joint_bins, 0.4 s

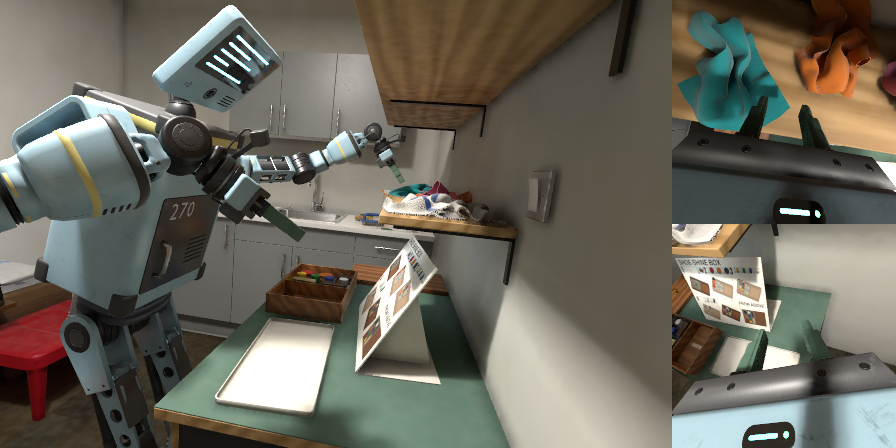R joints 45 75 -14 139 -111 60 28, 440 -267 1152, 72 41 -56, 49 -87 -1, 48. L joints 105 59 -49 58 -110 87 -7, 603 591 1237, 60 0 -80, 0 -100 0, 44. Torso joints 485. Base. Camera 613 -847 1259, -17 97 -15, 98 18 9

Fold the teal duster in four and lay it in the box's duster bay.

128 128 128 128 128 128 128 112 127 128 129 126 128 126 127 102 128 128 128 128
